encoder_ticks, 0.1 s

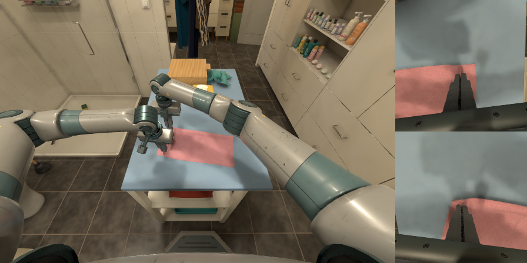R joints 70 -9 -76 55 -114 93 67, 649 144 38, -3 0 -100, -10 -99 0, 2. L joints 71 41 -90 123 59 -84 76, 529 159 38, 20 -3 -98, 13 99 0, 2. Torso joints 768. Base. Head 0 50. Camera 134 2 639, 64 0 -77, 0 -100 0
2847,1942,1186,2674,748,3107,2814,2,2857,2509,1018,3443,2722,1090,2915,2,768,0,0,2048,2048,2616

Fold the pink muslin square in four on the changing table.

2840,1934,1180,2660,742,3094,2810,4,2852,2513,1015,3416,2735,1104,2878,1,768,0,0,2048,2047,2616
